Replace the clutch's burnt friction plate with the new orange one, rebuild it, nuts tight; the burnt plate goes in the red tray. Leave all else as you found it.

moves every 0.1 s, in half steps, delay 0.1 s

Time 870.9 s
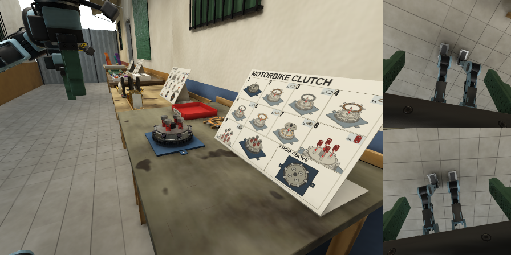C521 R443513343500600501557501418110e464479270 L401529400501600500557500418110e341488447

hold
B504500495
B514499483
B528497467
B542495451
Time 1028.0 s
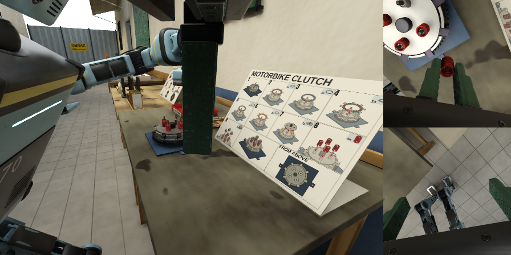C521 R501513266500600500486501401110e465494206 L502540395499600500594501465018e447503450

L538550442e538514456
L523578466
L509594487
L502594498
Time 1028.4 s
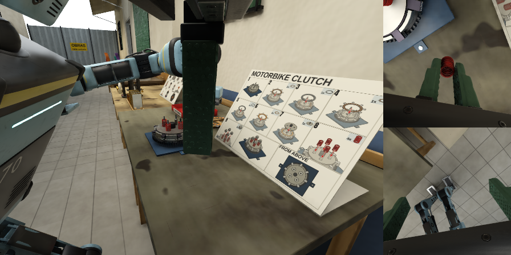C521 R501513266500600501486501401110e465494206 L509552384499600500594501465018e456506440

L500580500
L498562500
L500540500
L500522502
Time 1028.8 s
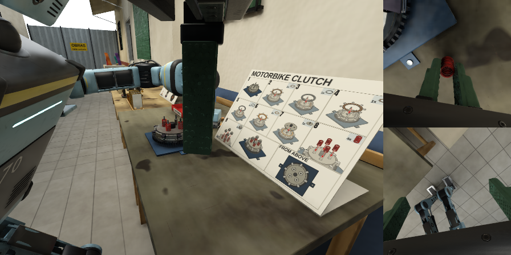C521 R501513266500600501486501401110e465494206 L509568384500600500594500465018e457515441

L500510500
hold
hold
L500502500500500500513
hold
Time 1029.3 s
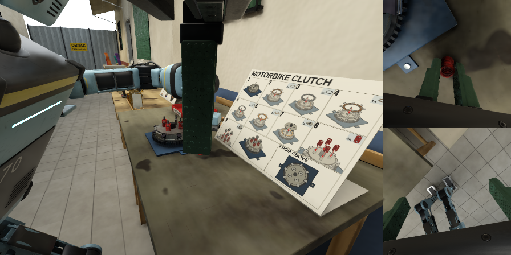C521 R500513266500600501486501401110e465494206 L510570384500600500594500466018e457517441

hold
hold
L498488500e500488500
L500466500e500474498
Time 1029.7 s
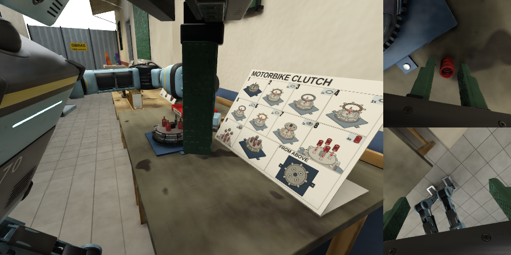C521 R501513266500600501486501401110e465494206 L510570384500600500594500466031e457517441

L500438500
L500414500
L485412510
L460418526
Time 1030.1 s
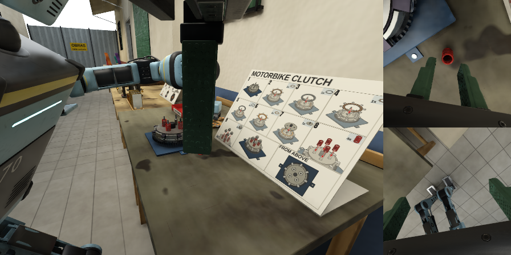C521 R501513266500600501486501401110e465494206 L509558384500600500594500465031e457510441

L436442543
L419472552e440488564
L413494555e432496567
L415502555
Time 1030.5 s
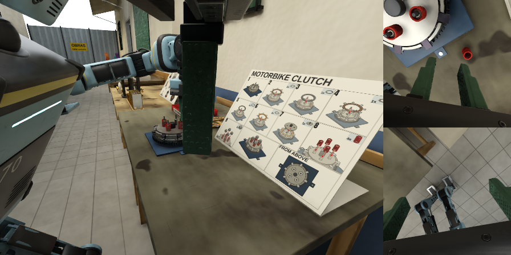C521 R501513266500600501486501401110e465494206 L497545392501600500594499466031e448505450

L430504545
L449506533
L470506519
hold
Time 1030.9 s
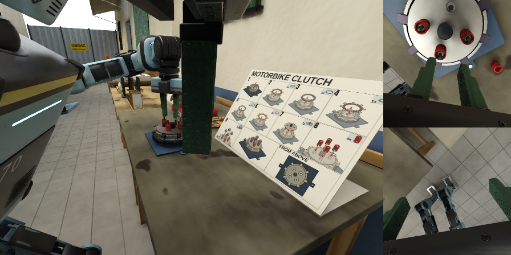C521 R500513266500600501486501401110e465493206 L482546401501600500594499466031e434506461

hold
hold
L500524500
L500546500
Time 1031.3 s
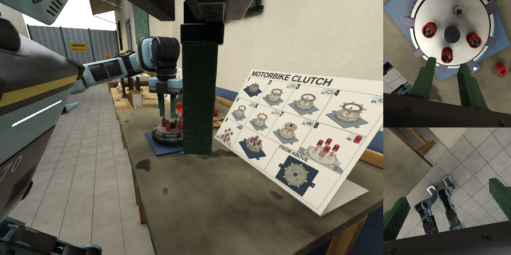C521 R501513266500600501486501401110e465493206 L481546402500600500594500466031e433507462

L500546502
L500536502
L500520500
L500508498
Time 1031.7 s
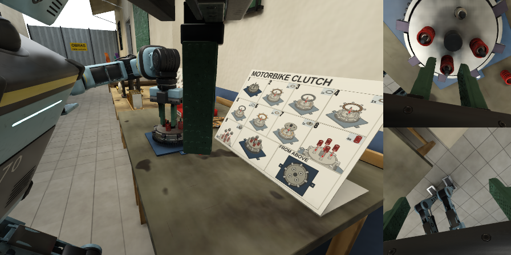C521 R501513266500600501486501401110e465493206 L481555403500600500594500466031e433511463

hold
hold
L500500500500500500476
hold
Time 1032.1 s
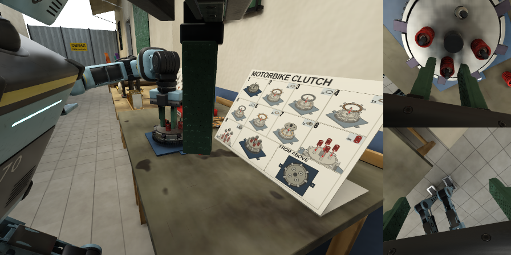C521 R501513266500600501486501401110e465493206 L481556402500600500594500466030e433511463

hold
hold
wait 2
L500480500
L500460500
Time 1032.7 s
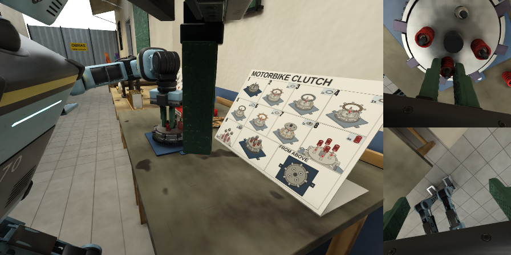C521 R501513266500600501486501401110e465493206 L481556402500600500594500466018e433511463

L502446500
L504442498e507468489
L520444484e522464478
L539456466
